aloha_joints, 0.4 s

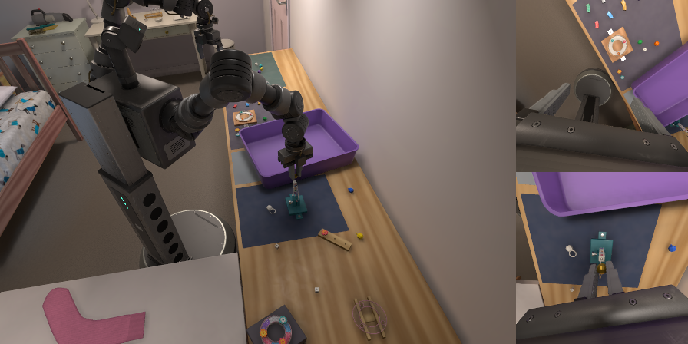R joints 16 137 -54 126 -40 20 -135, 195 -611 157, 0 0 -100, 88 -48 0, 16. L joints 156 -9 -135 89 -26 65 -159, 457 -16 369, 0 0 -100, 0 -100 0, 110. Torso joints 634. Base. Camera -482 -1016 926, 55 47 -69, 59 -81 -8
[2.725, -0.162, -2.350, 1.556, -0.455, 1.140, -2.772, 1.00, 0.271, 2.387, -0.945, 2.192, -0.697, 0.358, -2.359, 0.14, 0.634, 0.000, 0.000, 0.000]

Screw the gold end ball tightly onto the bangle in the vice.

[2.726, -0.161, -2.349, 1.557, -0.455, 1.140, -2.772, 1.00, 0.264, 2.353, -0.954, 2.206, -0.691, 0.310, -2.345, 0.09, 0.634, 0.000, 0.000, 0.000]
